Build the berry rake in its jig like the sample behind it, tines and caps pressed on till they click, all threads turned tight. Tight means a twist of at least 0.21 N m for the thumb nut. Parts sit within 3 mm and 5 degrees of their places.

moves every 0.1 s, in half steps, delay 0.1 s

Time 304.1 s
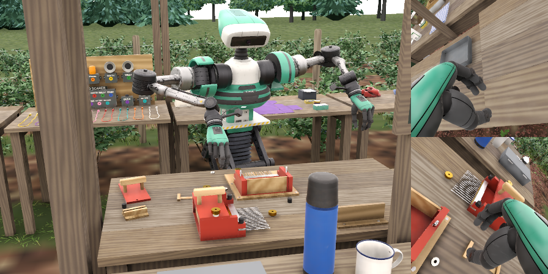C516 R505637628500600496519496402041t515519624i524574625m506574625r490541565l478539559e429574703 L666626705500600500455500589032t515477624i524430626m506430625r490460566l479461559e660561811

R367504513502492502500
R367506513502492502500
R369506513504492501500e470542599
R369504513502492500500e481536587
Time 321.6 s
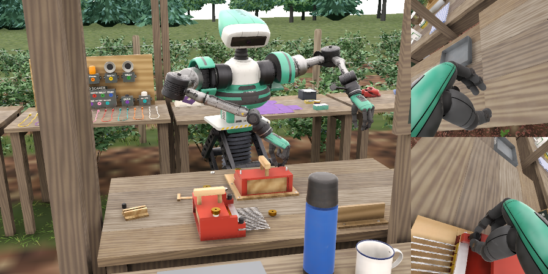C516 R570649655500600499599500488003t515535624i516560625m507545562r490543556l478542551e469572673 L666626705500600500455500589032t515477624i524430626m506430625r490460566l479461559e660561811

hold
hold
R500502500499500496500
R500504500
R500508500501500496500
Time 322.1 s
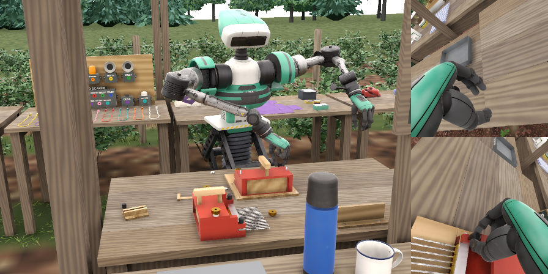C516 R570650655501600499599499488003t515535624i516560625m507545562r490543556l478542551e469573673 L666626705500600500455500589032t515477624i524430626m506430625r490460566l479461559e660561811

R500510500
R500512500
R500510500
R500508500
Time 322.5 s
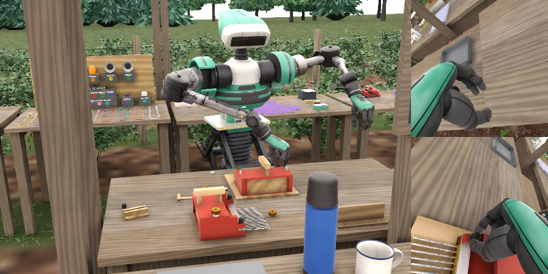C516 R570652655502600500599498488003t515535624i516560625m507545562r490543556l478542551e469574673 L666626705500600500455500589032t515477624i524430626m506430625r490460566l479461559e660561811

R500506500
hold
hold
Rt503511496
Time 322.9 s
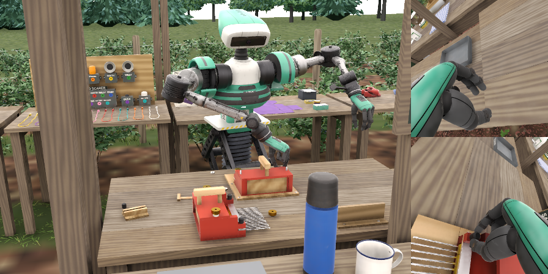C516 R570653655502600500599498488003t515535624i516560625m507545562r490543556l478542551e469574673 L666626705500600500455500589032t515477624i524430626m506430625r490460566l479461559e660561811

hold
hold
Rt500506498i500494498
Rt499500500i500499500
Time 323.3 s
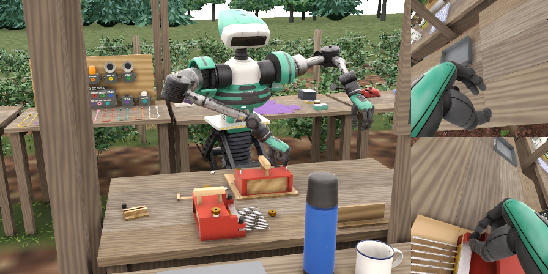C516 R570653655502600500599498488003t517535624i516561625m507545562r490543556l478542551e469574673 L666626705500600500455500589032t515477624i524430626m506430625r490460566l479461559e660561811

Rt499499500i500501500
R500498500t499498500i500502500
R500490500t500498500i500502500
R500482500t500497500i500503500
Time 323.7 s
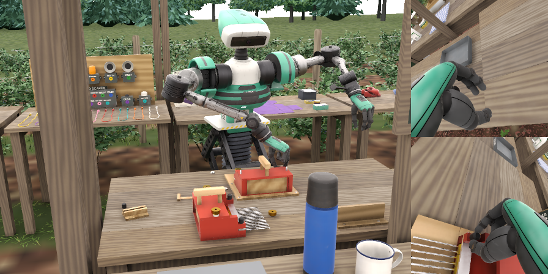C516 R570652655502600500599498488007t516532624i516563625m507545562r490543556l478542551e469574673 L666626705500600500455500589032t515477624i524430626m506430625r490460566l479461559e660561811

R500478502t500496500m500500502r500499501l500499501
R500482502m500499506r500497503
R500488502t499497500m500499508r500498506l500499504
Ri499501500l501498506
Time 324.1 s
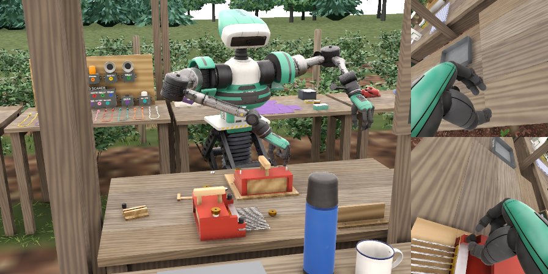C516 R570649655502600500599498488011t516528624i516566625m507544568r490540559l478541552e468573673 L666626705500600500455500589032t515477624i524430626m506430625r490460566l479461559e660561811

Rm500501504r500500503
Rm500500502r500500502l500500503
Rm500500502r500500502l500500502
Rt500504500i500495500m500499503r500500504l501499502
Rl501499502
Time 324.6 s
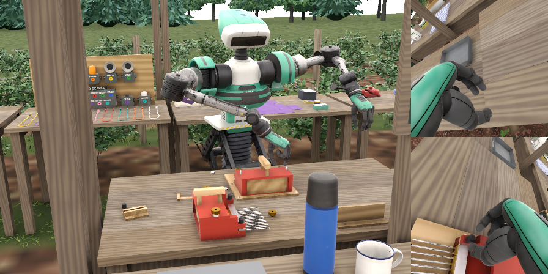C516 R570649655502600500599498488013t515528624i515566625m507544572r490540563l478540558e468573673 L666626705500600500455500589032t515477624i524430626m506430625r490460566l479461559e660561811

Ri501494500
Rt500503500i501494500
Rt500503500i501494500
Ri501494500
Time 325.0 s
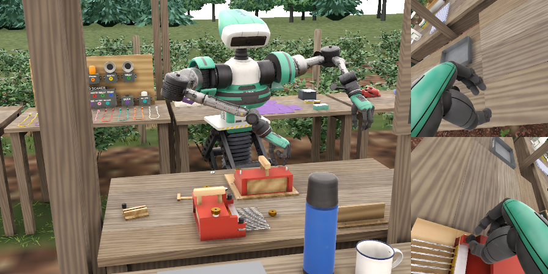C516 R570649655502600500599498488004t515532624i516559626m507543574r490540566l479539560e468573673 L666626705500600500455500589032t515477624i524430626m506430625r490460566l479461559e660561811

Rt500503501i501494500
Rt500503501i501494500
Rt500504500i500496499
Rt500506499
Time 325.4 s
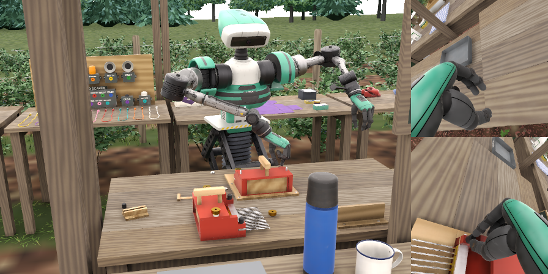C516 R570649655502600500599498488000t515535625i517553626m507543574r490540566l479539560e468573673 L666626705500600500455500589032t515477624i524430626m506430625r490460566l479461559e660561811

Rt500506500
R500500500
Rt500504499i500501500
Rt500502499
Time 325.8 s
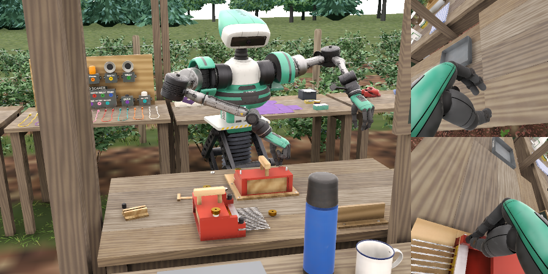C516 R570649655502600500599498488000t515538626i517549625m507543574r490540566l479539560e468573673 L666626705500600500455500589032t515477624i524430626m506430625r490460566l479461559e660561811

Rt500502499
Rt500503499
R500502500t500504499
hold
R500508500
